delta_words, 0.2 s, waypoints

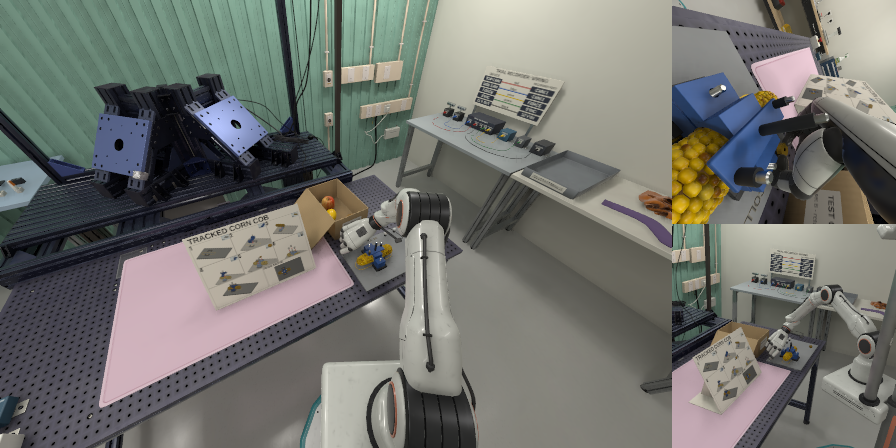R 55 832 670, -30 89 34, -80 -4 -59, 8, tips 24 44 154, 25 84 156, 9 62 92, -14 58 82, -31 59 74. Base. Camera 848, 0 71 71, 100 0 0

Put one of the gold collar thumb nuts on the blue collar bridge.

R right 17 up 41 near 2 tipnear 1 close 3t501502499i500498499m500501501r499502500l501500500 B500500500
